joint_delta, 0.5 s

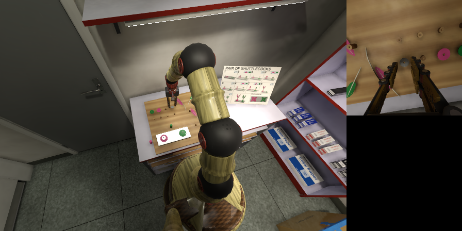R joints 4 25 32 85 0 37 10, 623 -46 60, 0 0 -100, 24 97 0, 34. Torso joints 245. Camera 43 167 902, 49 -19 -85, -35 -94 0

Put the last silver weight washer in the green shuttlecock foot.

R500516506493500485500500
